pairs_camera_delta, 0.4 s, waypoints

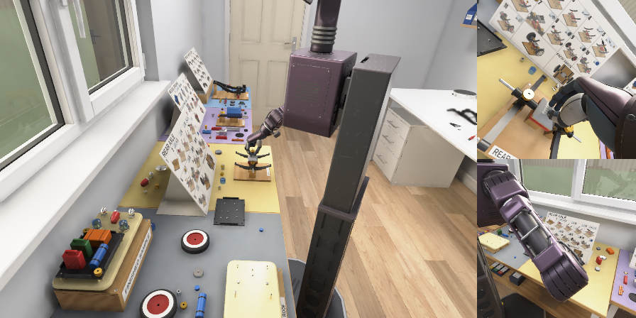R 66 -24 1300, -5 87 49, -100 -5 0, 4, tips 13 31 103, 20 48 104, 5 48 104, -8 34 53, -18 33 48. Base. Camera 734, 3 -86 -50

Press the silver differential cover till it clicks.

position x=+0 y=+8 z=+4 grip=+6 thumb thumb_x=+0 thumb_y=-4 thumb_z=+1 index index_x=+0 index_y=+3 index_z=+1 middle middle_x=+0 middle_y=+3 middle_z=+1 ring ring_x=+0 ring_y=+0 ring_z=+2 little little_x=+0 little_y=+0 little_z=+2
